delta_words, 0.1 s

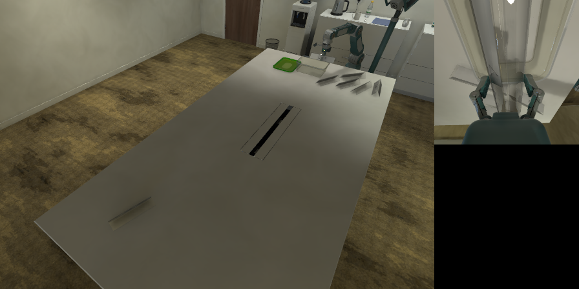R 897 906 2045, 0 100 -1, 58 1 81, 57. Base. Camera 1044, 0 68 73, 100 0 0

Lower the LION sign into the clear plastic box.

R left 32 down 14 away 30 tipaway 0 close 10 B500500500
